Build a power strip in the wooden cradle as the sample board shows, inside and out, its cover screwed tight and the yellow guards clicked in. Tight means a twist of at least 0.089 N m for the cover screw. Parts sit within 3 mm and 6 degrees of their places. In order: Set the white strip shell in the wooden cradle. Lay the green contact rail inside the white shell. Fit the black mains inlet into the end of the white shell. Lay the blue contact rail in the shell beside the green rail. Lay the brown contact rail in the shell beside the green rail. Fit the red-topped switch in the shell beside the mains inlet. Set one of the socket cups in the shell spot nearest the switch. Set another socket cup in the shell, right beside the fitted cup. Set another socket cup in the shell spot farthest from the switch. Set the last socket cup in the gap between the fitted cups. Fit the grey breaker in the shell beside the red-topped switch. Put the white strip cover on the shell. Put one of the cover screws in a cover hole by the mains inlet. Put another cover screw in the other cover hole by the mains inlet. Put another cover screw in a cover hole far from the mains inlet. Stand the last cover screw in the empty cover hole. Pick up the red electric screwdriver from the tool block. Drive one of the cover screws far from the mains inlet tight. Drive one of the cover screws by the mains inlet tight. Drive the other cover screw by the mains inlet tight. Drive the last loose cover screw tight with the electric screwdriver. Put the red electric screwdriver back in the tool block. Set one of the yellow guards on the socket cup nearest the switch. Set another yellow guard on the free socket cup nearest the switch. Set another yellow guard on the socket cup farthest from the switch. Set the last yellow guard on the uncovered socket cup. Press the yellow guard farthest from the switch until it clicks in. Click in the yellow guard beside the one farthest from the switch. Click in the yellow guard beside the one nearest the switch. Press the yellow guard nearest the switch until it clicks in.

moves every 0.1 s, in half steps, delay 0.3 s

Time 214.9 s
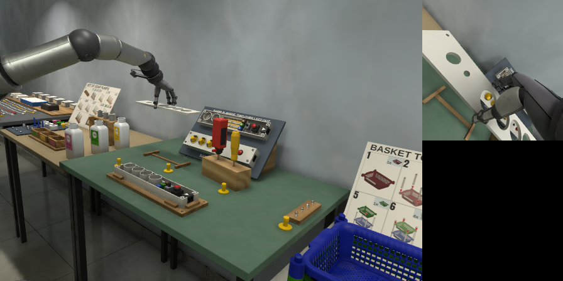C515 R453546567500600500567500574063t512499605i517575608m503574605r490573602e407495482

hold
Rt500529500i500493501m501485498
R496498500
B500499500
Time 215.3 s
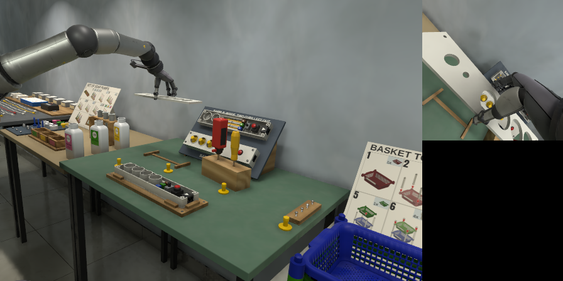C515 R453539568500600500567500575063t511498605i518575608m503573605r490573602e405492482

B500496501
B499489503
B499481505
B499474506
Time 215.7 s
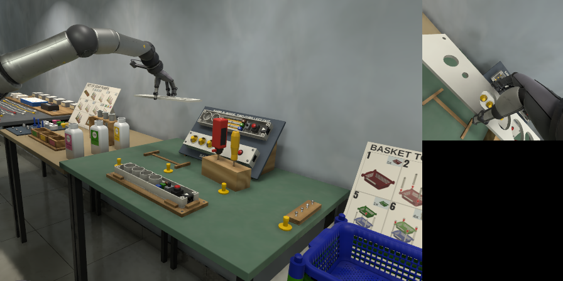C515 R452539568500600500567500575063t512498605i518575608m504573606r490573602e405492482

B499467508
B498461510
Rt501529500i499493500r500494500 B498455511
B498449513
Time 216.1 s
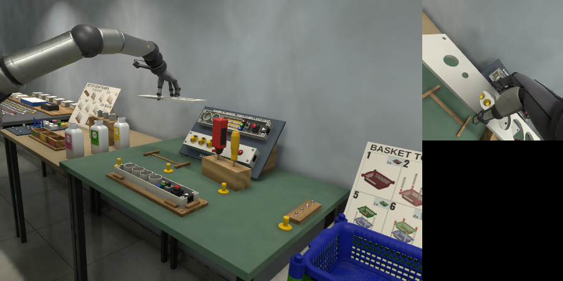C515 R457539563500600500565500576063t512498605i518575608m504573606r490573602e411492478

B498444514
B498440515
Rm500486497r500496500 B498437516
B498434517
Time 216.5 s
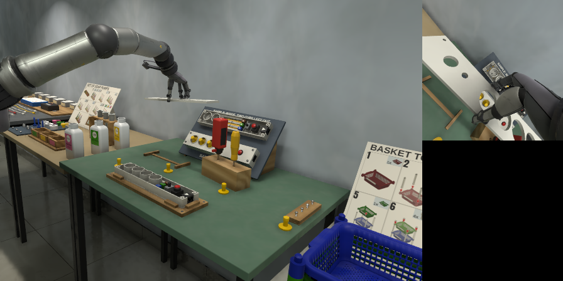C515 R469539555500600500563500578063t513498605i517575608m504573606r490573603e425492468

B497432517
B497430517
B498429517
B498430518
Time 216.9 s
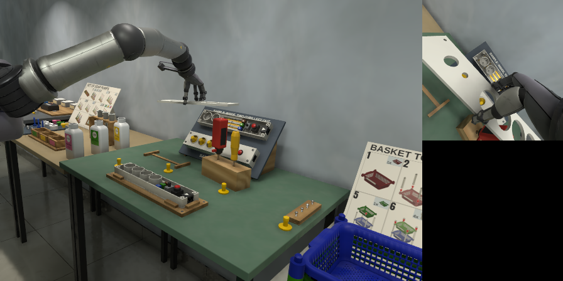C515 R486539543500600500559500581063t513498605i517575608m503573606r489573603e445492454

B498431518
B498432517
Rt498529500 B498434516
B497438515
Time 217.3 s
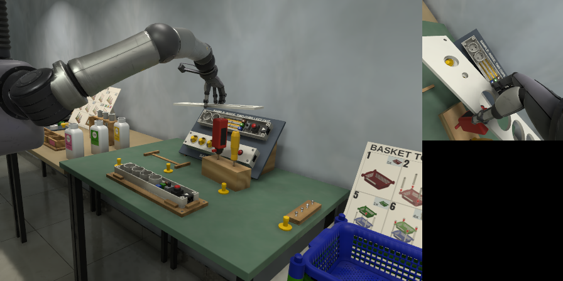C515 R505540531500600500554500584063t513498605i517575608m503573606r489573603e469492441

B497442515
B498447514
B499452512
B498457510
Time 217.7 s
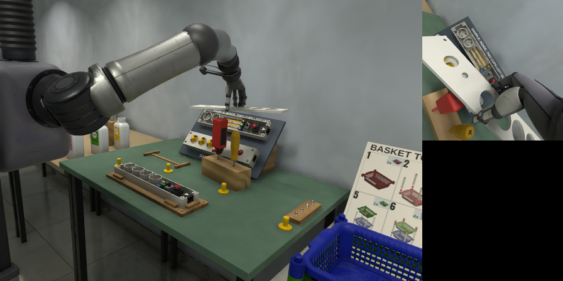C515 R523540521500600500550500587063t513498605i517575608m503573606r489573603e492492429

B498463509
B499470508
B499477506
B499484504
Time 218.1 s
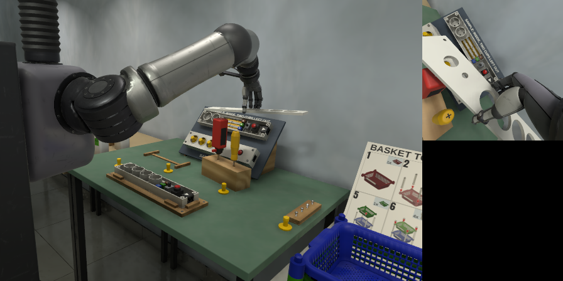C515 R536540515500600500547500588063t512498605i517575608m503573606r489573603e509492421

B500491502
hold
hold
hold
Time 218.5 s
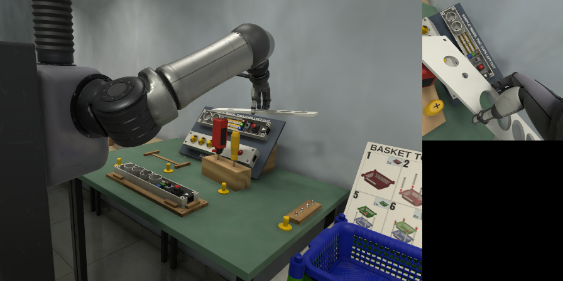C515 R542539512500600500545500589063t512498605i517575608m503573606r489573603e518492417

hold
hold
R479498493500488500500
R456496486498476499500
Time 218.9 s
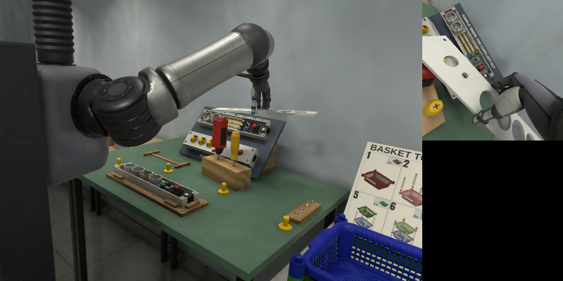C515 R541539512500600500545500589063t512498605i517575608m503573606r489573603e518492417

R432496476497458501500
R416496468497446501500
R408498465496436500500
R406496466496432500500t498528500
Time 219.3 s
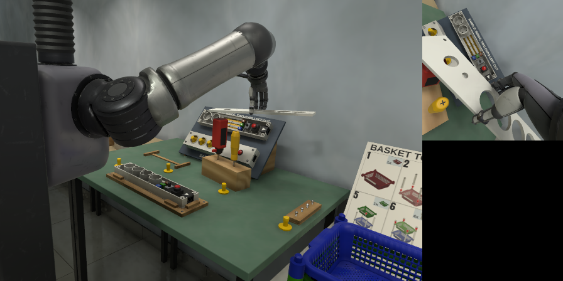C515 R538539511500600500538500593063t512498605i517575608m503573606r489573603e519491415

R405498468496430500500
R407498469496428500500e517522486
R409498468494426499500e515526496
R414498467494426499500
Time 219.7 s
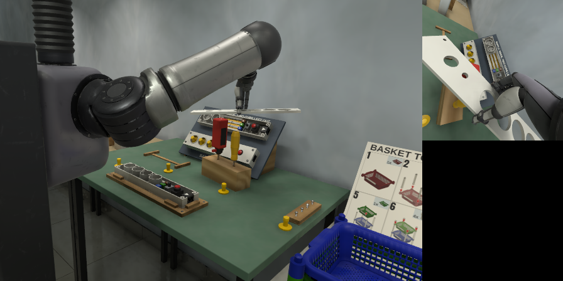C515 R523539505501600497502503600063t512498605i517575608m503573606r489573603e522492409

R415498470495426498500
R415500470495426498500
R415498470495424498500
R416498468495424498500
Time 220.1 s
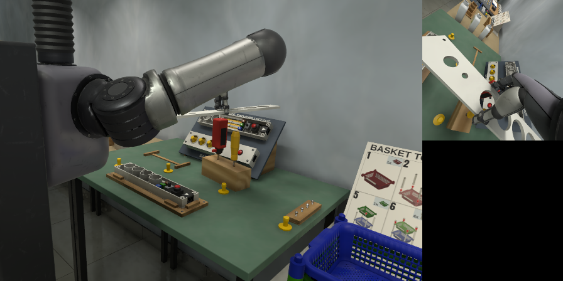C515 R509539500503600495461506592063t512498605i517575608m503573606r489573603e525495408

R415498470497424497500
R415500470497424497500
R415502470497424497500e486510535
R416506468497426497500e484512539
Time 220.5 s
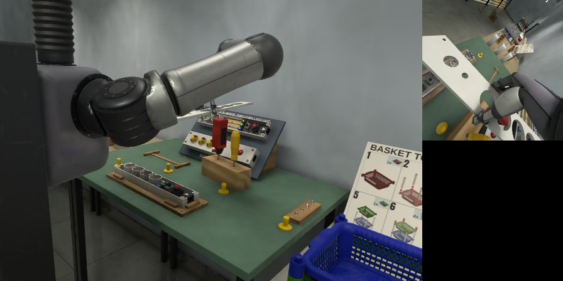C515 R495539495507600494426509566063t512498605i517575608m503573606r489573603e524497411

R417516469498426495500
R421526471498426495500
R425540472500426496500
R432554476500426496500
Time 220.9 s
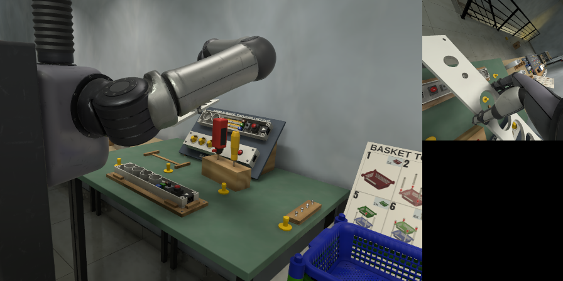C515 R481540490511599497405512528063t512498605i517575608m503573606r489573603e522498416

R442566478500426496500t500527500
R450574479500428496500
R457582483502430496500e477540545
R465588486502430496500e476544542
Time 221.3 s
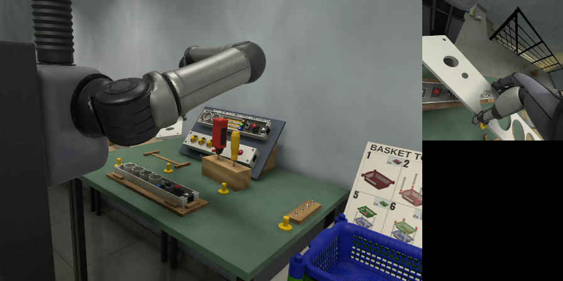C515 R469548486514599503402515485063t512498605i517575608m503573606r489573603e518500424

R473596488504432495500e474546543
R476602489504436495500e476550538
R482612492503452497500
R485616493501472498500
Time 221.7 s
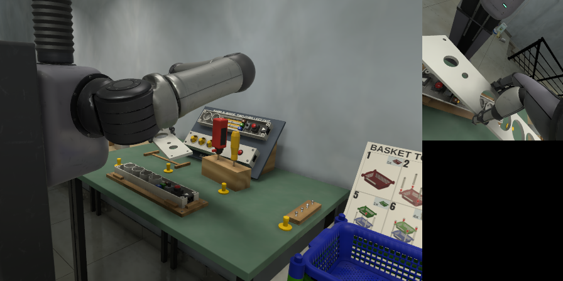C515 R463562483514599509417517447063t512498605i517575608m503573606r489573603e514506431

R491604496
R495578498500496500500
R496546498
hold
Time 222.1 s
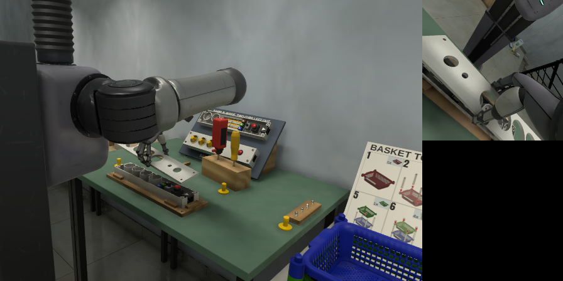C515 R460581482513598514433519428063t512498605i517575608m503573606r489573603e510515437

hold
hold
hold
hold
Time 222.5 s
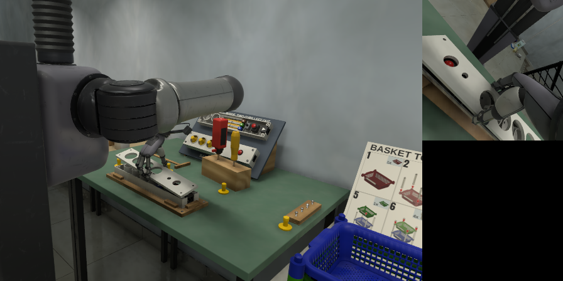C515 R460589482512598514434519427063t512498605i517575608m503573606r489573603e509520439

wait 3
R498500499495496496500
R496504500486494492500
R494508499484492491500
R494512499488496492500
R496512500
R498512499
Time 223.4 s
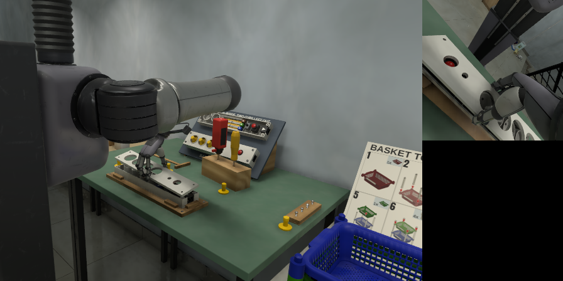C515 R459589482515598510436517425063t512498605i517575608m503573606r489573603e508520440

R500510500
hold
R501502503499500502500
R501500503493500506500
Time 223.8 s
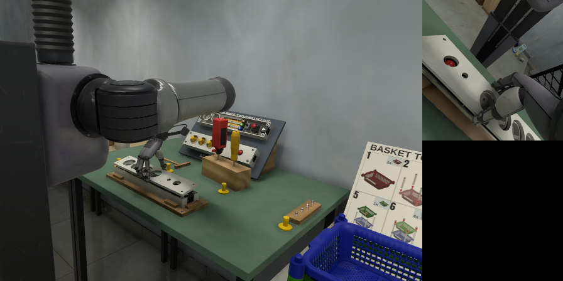C515 R459592482517598507437516424063t512498605i517575608m503573606r489573603e504521442

R501500503489500510500
R501502503486500511500
R501502503488500512500
R502504501488500512500
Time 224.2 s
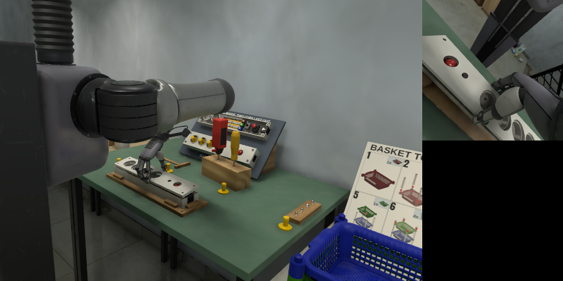C515 R460592482515599505437513423063t512498605i517575608m503573606r489573603e504522443

R502504501489500510500
R500504500490500508500
R499504502492500507500
hold
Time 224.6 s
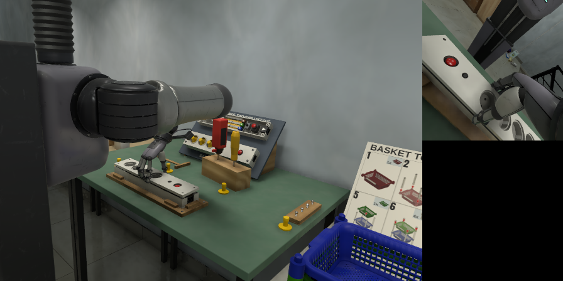C515 R460593482508600497437503423063t512498605i517575608m503573606r489573603e503525443

R498500499
hold
hold
hold
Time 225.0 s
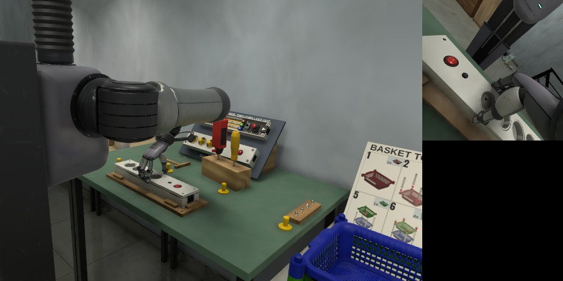C515 R460594483504600493437497423063t512498605i517575608m503573606r489573603e502527444

hold
hold
R498500499
Re499506502
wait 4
